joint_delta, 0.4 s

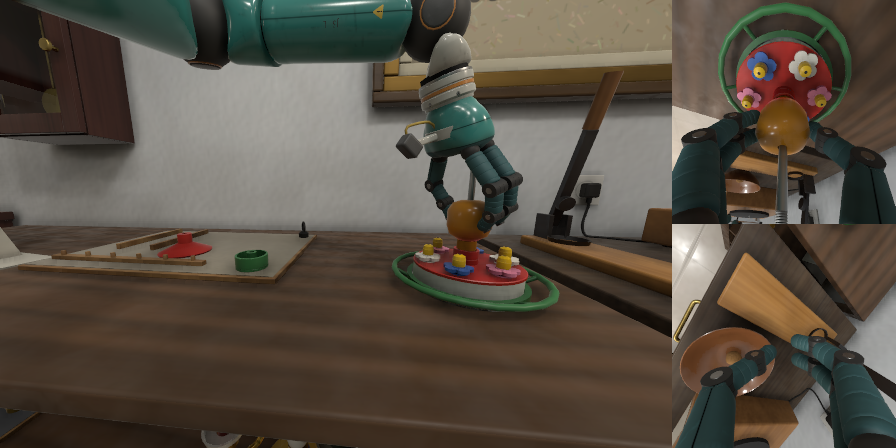R joints 131 66 -100 63 -56 68 134, 694 -243 160, 25 31 -92, 37 85 39, 15, tips 0 -17 145, 12 16 147, -12 16 147. L joints 126 61 -85 109 -88 67 126, 537 52 105, 26 -22 -94, 66 75 0, 48, tips 0 33 145, 12 -33 146, -12 -32 146. Torso joints 366. Base. Head 31 10. Camera 172 48 144, 84 51 -17, 52 -85 0

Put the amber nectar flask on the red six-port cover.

R500500500500500500500499t500500500i500500500m500500500 L490498496503488491505485t500487497i500511498m500510498 B500500500 E499500
